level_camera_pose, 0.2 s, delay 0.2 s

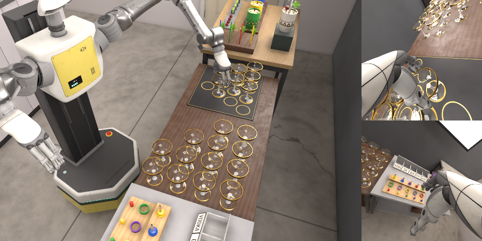R -387 641 490, 0 100 0, 82 0 -57, 104, tips 9 -10 133, 25 112 135, 7 113 135, -11 113 131. L 209 939 1213, 0 100 1, -47 -1 88, 84, tips 10 -1 134, 26 -100 135, 7 -101 135, -11 -47 60. Base. Camera 1043, 0 72 69, 100 0 0
R403660373500600500582500443104t500500500i500500500m500500500r500500500 L552735553500600501453499588084t500500500i500500500m500500500r500500500 B500500500

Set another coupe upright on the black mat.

L552730553501600500453501588094t499506500i500494500m500495500r500502508
